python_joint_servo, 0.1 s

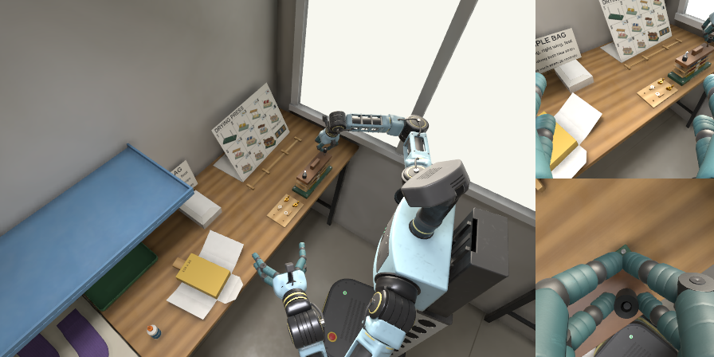R joints 70 85 -66 110 -109 89 -16, 457 -465 151, 22 -25 -94, -77 -64 -1, 0, tips 19 -8 131, 19 5 130, -19 17 131, -19 -14 131. L joints 15 56 36 132 -71 80 -98, 394 237 404, 58 -75 -33, -79 -61 -1, 112, tips 19 66 131, 19 -66 131, -19 -66 131, -19 66 131. Torso joints 651. Base. Camera 260 596 1231, 26 -56 -78, -92 -40 -1
right.servo_j([1.225, 1.489, -1.145, 1.918, -1.897, 1.556, -0.283])
right.gripper.move(0.000)
right.move_thumb(0.019, -0.008, 0.131)
right.move_index(0.019, 0.005, 0.130)
right.move_middle(-0.019, 0.017, 0.131)
right.move_ring(-0.019, -0.014, 0.131)
left.servo_j([0.265, 0.980, 0.622, 2.297, -1.232, 1.390, -1.712])
left.gripper.move(0.112)
left.move_thumb(0.019, 0.066, 0.131)
left.move_index(0.019, -0.066, 0.131)
left.move_middle(-0.019, -0.066, 0.131)
left.move_ring(-0.019, 0.066, 0.131)
torso.move(0.651)
base.move(0.000, 0.000, 0.000)

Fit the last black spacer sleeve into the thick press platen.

right.servo_j([1.211, 1.493, -1.153, 1.922, -1.905, 1.536, -0.275])
right.move_thumb(0.019, -0.006, 0.129)
right.move_index(0.019, 0.002, 0.129)
right.move_middle(-0.019, 0.011, 0.130)
right.move_ring(-0.019, -0.009, 0.130)
